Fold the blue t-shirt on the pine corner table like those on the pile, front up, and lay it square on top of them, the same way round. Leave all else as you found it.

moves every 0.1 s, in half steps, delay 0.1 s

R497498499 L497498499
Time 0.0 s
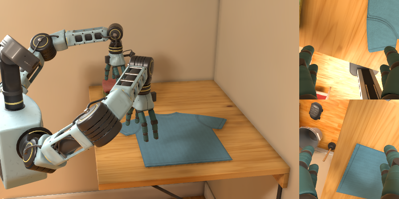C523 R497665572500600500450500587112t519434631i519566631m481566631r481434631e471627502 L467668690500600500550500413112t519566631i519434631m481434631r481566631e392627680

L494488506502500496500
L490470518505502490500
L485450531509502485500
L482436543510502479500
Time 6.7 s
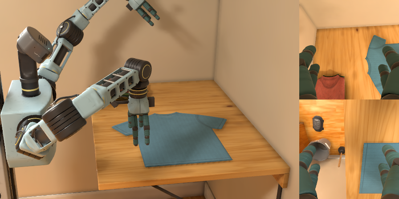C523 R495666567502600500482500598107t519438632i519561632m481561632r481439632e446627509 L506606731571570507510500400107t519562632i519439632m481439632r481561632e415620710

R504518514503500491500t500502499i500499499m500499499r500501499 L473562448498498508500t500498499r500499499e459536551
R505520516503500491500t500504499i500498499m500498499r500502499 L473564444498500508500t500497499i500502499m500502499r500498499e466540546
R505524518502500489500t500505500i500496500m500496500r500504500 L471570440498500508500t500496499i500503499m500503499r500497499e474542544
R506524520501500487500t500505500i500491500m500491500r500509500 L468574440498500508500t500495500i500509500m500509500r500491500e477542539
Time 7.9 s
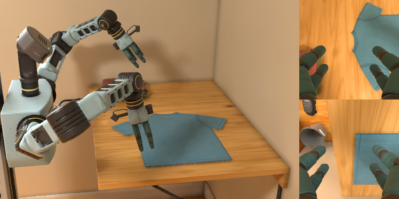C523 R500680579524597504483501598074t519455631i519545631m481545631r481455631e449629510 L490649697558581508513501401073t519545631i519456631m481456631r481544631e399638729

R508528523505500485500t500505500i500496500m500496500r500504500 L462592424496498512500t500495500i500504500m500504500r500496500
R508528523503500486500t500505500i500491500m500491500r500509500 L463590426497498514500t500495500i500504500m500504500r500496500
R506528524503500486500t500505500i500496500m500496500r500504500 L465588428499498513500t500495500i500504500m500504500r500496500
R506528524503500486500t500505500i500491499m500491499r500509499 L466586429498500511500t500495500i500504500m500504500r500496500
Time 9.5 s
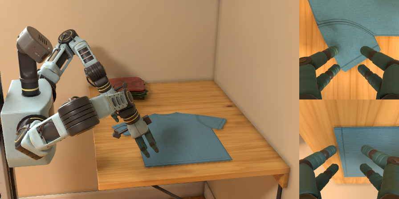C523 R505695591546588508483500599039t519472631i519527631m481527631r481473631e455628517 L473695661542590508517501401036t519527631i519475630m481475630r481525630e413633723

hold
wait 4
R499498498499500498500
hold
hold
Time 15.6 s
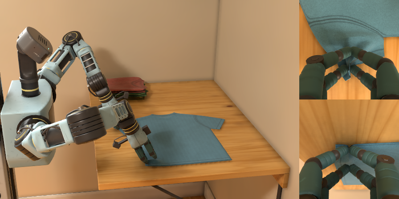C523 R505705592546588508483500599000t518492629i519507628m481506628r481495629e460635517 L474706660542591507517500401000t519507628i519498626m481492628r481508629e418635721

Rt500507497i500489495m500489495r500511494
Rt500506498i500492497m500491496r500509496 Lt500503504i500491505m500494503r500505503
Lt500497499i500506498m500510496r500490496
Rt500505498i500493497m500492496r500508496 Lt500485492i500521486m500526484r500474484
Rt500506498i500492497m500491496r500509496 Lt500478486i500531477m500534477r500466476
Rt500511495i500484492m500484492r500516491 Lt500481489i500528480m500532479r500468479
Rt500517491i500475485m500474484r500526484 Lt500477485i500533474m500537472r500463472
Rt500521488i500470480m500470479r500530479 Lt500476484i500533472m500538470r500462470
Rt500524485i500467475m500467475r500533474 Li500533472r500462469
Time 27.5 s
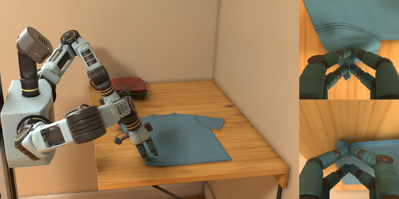C523 R506702592542590507483500599000t518493629i519507629m481505629r481495629e460634517 L476697660540591507517500401000t519509631i519496630m481491630r481510630e416633721

R513478501500500507500r500517490 L527454504t500495500i500503501m500497501
R516478502500500507500 L532454505t500494499i500505499e504484488
R519478504500500507500 L539454508501500502500t500494499i500505499
R523478502497500507500 L546456508t500493499i500505499
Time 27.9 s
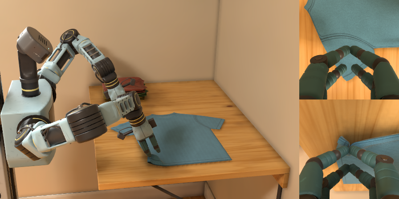C523 R509698592538592507483500599000t518493629i519507629m481506629r481495629e460634518 L481689661539592507517500401000t519507632i519495632m481488631r481512631e416631719

R525480502497500507500 L552458509499500503500t500491496i500512494m500510496r500490496
R527480504499500506500 L559460509t500487493i500518489m500517492r500483492
R529482505500500507500 L561464510t500493497i500508495m500507498r500493498
R532484505500500507500 L567470511500500500500t500495497i500505496m500501500r500499500
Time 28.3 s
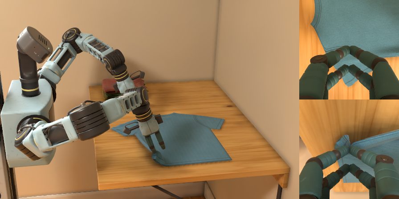C523 R513695593535594506483500599000t518493629i519507629m481506629r481495629e462633520 L490683662537593507517500401000t519506632i519495632m481494629r481506629e419630717

R535486506498500508500 L570474512498500501500t500496498i500505497
R535488506498500508500 L575480513499500503500m500501500
R537492505498500508500 L576484515t500497498i500506497e540500467
R537494505499500506500 L578492513e544502464
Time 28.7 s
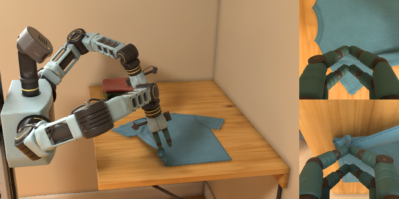C523 R519693594529595505483500599000t518493629i519507629m481506629r481495629e464634524 L503679665535594506517500401000t519506631i519494632m481493630r481507630e425630713

R537498505499500506500 L578498513500500500500i500505497e544506464
R535500506500500507500 L576504515500500500500
R535502506498500508500 L574510514500500500500
R535504506498500508500 L571518513500500500500t500497499
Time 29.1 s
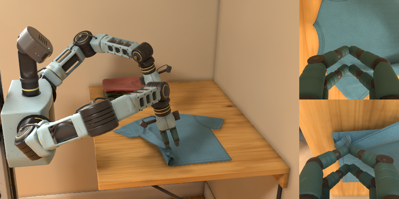C523 R526693595524597504483500599000t518493629i519507629m481506629r481495629e468636531 L518679667533594506517500401000t519506631i519494631m481493630r481507630e435631705

R532508505499500506500 L567522511500500500500
R529510505499500506500 L563528512500500500500
R527514504499500506500t500513493i500481489m500480488r500520488 L557532510500500500500i500504498
R524514504500500507500t500511495i500483491m500482490r500518490 L552536509501500502500t500498498
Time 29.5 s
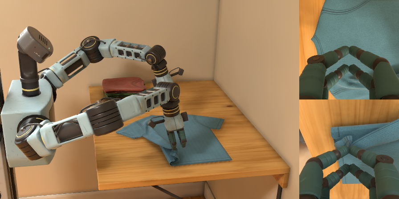C523 R531694596520598503483500599000t518493629i519507629m481506629r481495629e470637535 L528683669532595506517500401000t519506631i519494631m481493630r481507630e441635700

R521518503500500507500 L546540508
R518518502499500506500 L539542505500500500500
R514518503499500506500 L532542505500500500500
R511518502499500506500 L525542505
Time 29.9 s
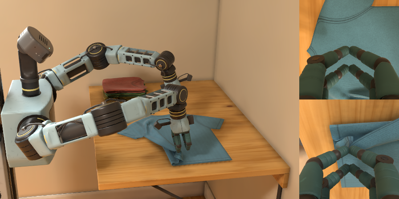C523 R535698596515599503483500599000t518493629i519507629m481506629r481495629e473640539 L537690670530595505517500401000t519507630i519494630m481493630r481507630e447640695

R508518502499500506500 L519542504500500500500
R507518500499500506500 L517542503500500500500
R506518501499500506500 L511540502
R503516501498500504500 L506538501499500503500
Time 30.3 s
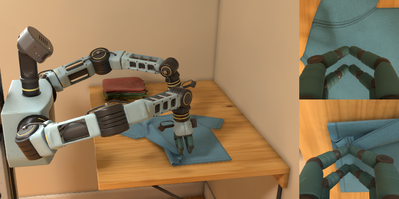C523 R537701597511599502483500599000t518493629i519507629m481506629r481495629e475644543 L541698671530595505517500401000t519507630i519494630m481493630r481507630e451646691

R500514500498500504500 L503532501
R498510501 L500522500
hold
hold
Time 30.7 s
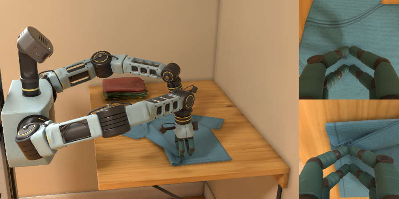C523 R538703597509600501483500599000t518493629i519507629m481506629r481495629e475645544 L542703671528596505517500401000t519507630i519494630m481493630r481507630e452648691

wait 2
Lt500498499i500503498
hold
L497498502
Li500503499
Lt500502501i500498501m500502501r500498501
hold
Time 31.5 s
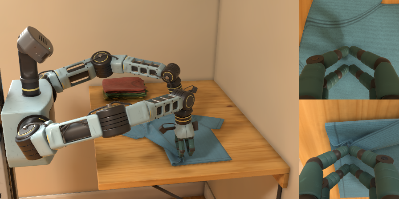C523 R538704597509600501483500599000t518493629i519507629m481506629r481495629e475645545 L541703672529596505517500401000t519508631i519493631m481493630r481507630e452648691

Lt500501501m500503501
Lt500498498i500505497m500508497r500493497
R494496499 L493492497i500505497m500506497r500494497
R489492498501500497500 L485480495501500497500t500500499i500501499m500502498r500497498
R484486498501500494500 L477466494t500506501i500493501m500495500r500504500
R481482496502500492500 L470458491501500497500t500507501i500492501m500494500r500506500
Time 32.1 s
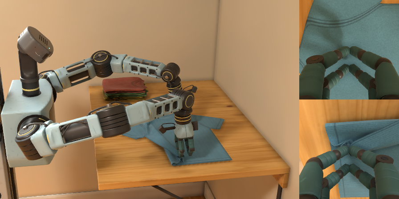C523 R537703597510600502483500599000t518493629i519507629m481506629r481495629e475644543 L540701671529595505517500401000t519508630i519494630m481493631r481507631e450646693

R479480497502500492500 L465458490499500496500t500508501i500490501m500492500r500509500
R476480496503500491500 L459462489501500494500e472462523
R473482496502500489500 L454466487501500494500t500506500i500493500m500492500r500508500e470464527
R471482495502500489500 L446472483501500494500t500504500i500495500
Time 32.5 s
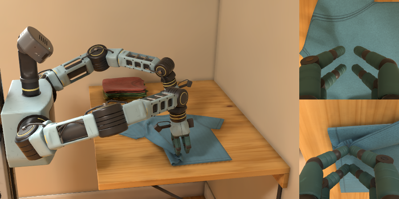C523 R534700596515599503483500599000t518493629i519507629m481506629r481495629e473641539 L536695670532595506517500401015t519516631i519485631m481487631r481514631e447642696

R468484495501500487500 L439476480501500494500t500507500i500493500m500492500r500507500
R468488495503500486500e480478470 L433480477500500493500t500504500i500496500
R465490494503500486500 L427482476500500493500t500506500i500493500m500492500r500508500
R464492492503500486500 L423484474500500493500
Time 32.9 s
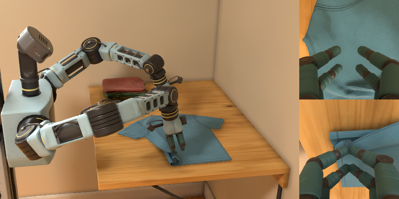C523 R529698596523597504483500599000t518493629i519507629m481506629r481495629e470638533 L526690667536593507517500401028t519522631i519478631m481479631r481521631e440636702

R462492494502500484500 L420488473501500494500t500506500i500493500m500493500r500507500
R461494495503500483500 L420492473501500494500
R462494494503500483500 L423496474501500494500t500506500i500494500m500494500r500506500e464480519
R462496494503500486500 L426498474m500496500e467480515
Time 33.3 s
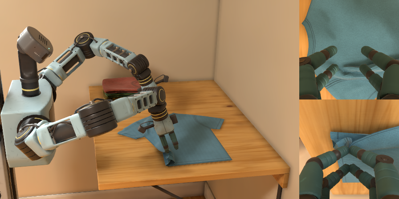C523 R523696595532595505483500599000t518493629i519507629m481506629r481495629e466635527 L513688662541591507517500401040t519528631i519472631m481472631r481528631e432632708

R462500494503500486500 L427504476501500497500t500505500i500495500m500495500r500505500
R465502494501500487500 L430512477t500503500m500497500
R466506496502500489500 L433518477502500499500t500503500i500496500m500496500r500504500
R468508495502500489500 L435522478
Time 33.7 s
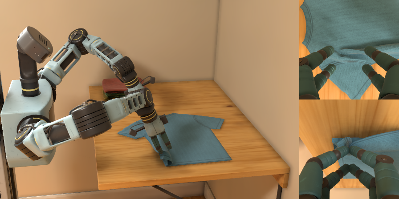C523 R517696594541591507483500599000t518493629i519507629m481506629r481495629e462633522 L500689658544590507517500401050t519533631i519467631m481467631r481533631e426629711

R471510495502500492500 L439524480500500500500t500502500i500497500m500497500r500503500
R471510495502500492500 L445524481499500498500t500502500
R475510498500500493500 L449524483t500502500m500498500r500502500
R477510498500500493500 L454524485500500500500
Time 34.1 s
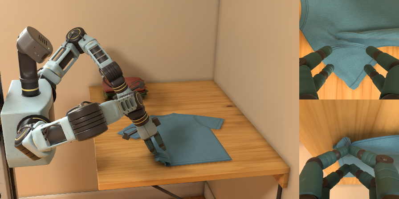C523 R512698593546588508483500599000t518493629i519507629m481506629r481495629e460633519 L490693654545589508517500401055t519536631i519464631m481464631r481536631e424628713

R482508498 L465520490e497494495
R489504498501500497500
hold
L497500499
